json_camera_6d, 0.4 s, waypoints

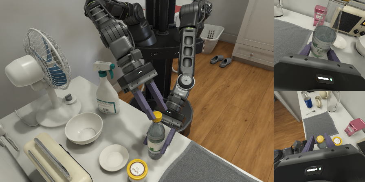R 62 63 562, 50 87 4, -73 45 -51, 42. L 63 197 661, -46 87 -19, -82 -34 46, 57. Camera 1437, -4 -77 -64
{"right": {"position": [0.062, 0.063, 0.562], "rotation": [0.462, -0.221, -0.859, -0.734, 0.448, -0.510], "gripper": 0.042}, "left": {"position": [0.063, 0.197, 0.661], "rotation": [-0.337, -0.366, -0.867, -0.820, -0.340, 0.462], "gripper": 0.057}}

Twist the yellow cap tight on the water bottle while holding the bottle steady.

{"right": {"position": [0.059, 0.065, 0.563], "rotation": [0.563, -0.310, -0.766, -0.548, 0.554, -0.627], "gripper": 0.025}, "left": {"position": [0.063, 0.198, 0.661], "rotation": [-0.336, -0.368, -0.867, -0.819, -0.339, 0.462], "gripper": 0.052}}
